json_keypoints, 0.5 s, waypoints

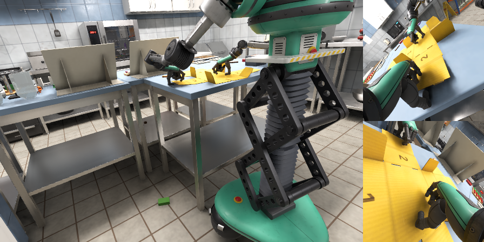R 516 -43 864, 10 9 -99, 67 73 14, 28, tips 16 17 107, 16 76 108, 6 44 74, -10 40 66, -21 39 60. L 515 267 862, 4 -19 -98, -15 97 -20, 29, tips 15 -16 107, 16 -76 107, 6 -44 74, -10 -40 66, -21 -39 60. Base. Camera -559 660 1117, 86 -32 -40, -38 -92 -9
{"right": {"points": [503.6, -54.1, 982.7, 499.8, -60.8, 860.5, 532.2, -25.9, 867.0], "thumb": [16.4, 16.9, 106.6], "index": [16.0, 76.5, 107.9], "middle": [6.3, 43.6, 74.2], "ring": [-9.9, 40.4, 66.4], "little": [-21.1, 39.2, 59.8]}, "left": {"points": [509.8, 289.7, 979.9, 511.0, 290.2, 857.4, 518.1, 243.1, 867.0], "thumb": [15.2, -16.3, 106.7], "index": [16.2, -75.9, 107.3], "middle": [6.0, -43.7, 74.3], "ring": [-9.8, -40.3, 66.2], "little": [-21.3, -39.2, 59.6]}, "base": [0.0, 0.0, 0.000]}

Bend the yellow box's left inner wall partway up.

{"right": {"points": [503.7, -47.2, 974.8, 500.0, -53.9, 852.6, 533.5, -20.1, 859.2], "thumb": [15.8, 17.1, 106.5], "index": [15.9, 76.1, 108.1], "middle": [6.3, 43.5, 74.2], "ring": [-10.0, 40.0, 66.3], "little": [-21.5, 39.2, 59.7]}, "left": {"points": [506.9, 279.2, 1003.7, 509.4, 267.9, 881.9, 516.2, 222.8, 895.5], "thumb": [17.2, -17.2, 106.4], "index": [16.0, -76.0, 107.3], "ring": [-9.8, -40.2, 66.1], "little": [-21.1, -39.2, 59.7]}, "base": [0.0, -0.1, 0.000]}
